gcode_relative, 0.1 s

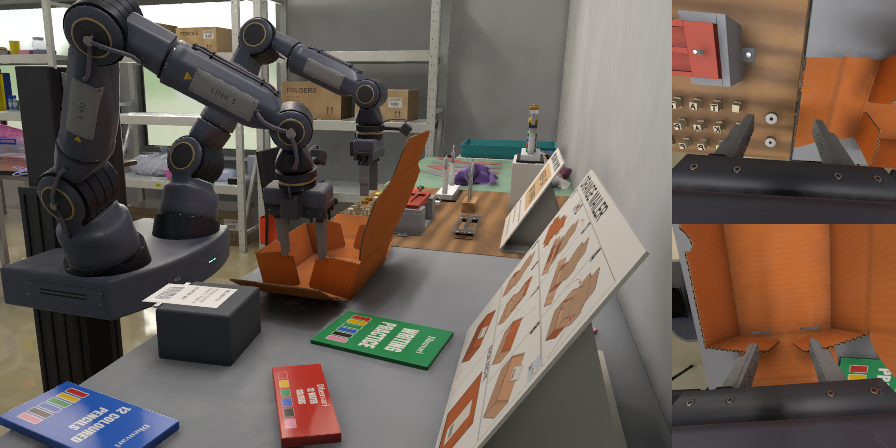R 483 -142 912, 1 20 -98, 100 -2 0, 59. L 490 279 952, 0 0 -100, -2 -100 0, 70. Base. Camera 838 -1050 1195, -30 92 -24, 95 31 1

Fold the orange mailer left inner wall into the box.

T1 G91 G1 X0.1 Y0.5 Z-0.1 A0.0 B0.0 C0.0 S59.7
T2 G91 G1 X0.1 Y11.5 Z-13.8
